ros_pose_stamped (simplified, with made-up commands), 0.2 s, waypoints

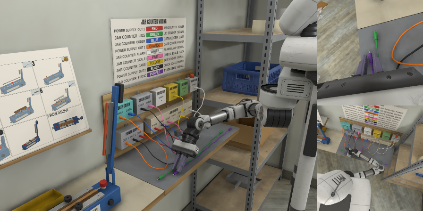R 594 158 21, 11 70 -71, 99 -16 -1, 16. Base. Camera 174 1096 654, 45 -83 -32, -88 -47 -1
pose: {position: {x: 0.5940, y: 0.1578, z: 0.0208}, orientation: {x: -0.703, y: -0.599, z: -0.289, w: 0.251}}
gripper: {position: 0.0163}
base: {forward: 0.0000, left: 0.0000, turn_left: 0.000}

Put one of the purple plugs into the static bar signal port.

pose: {position: {x: 0.5942, y: 0.1580, z: 0.0158}, orientation: {x: -0.704, y: -0.598, z: -0.289, w: 0.250}}
base: {forward: -0.0001, left: 0.0000, turn_left: 0.000}
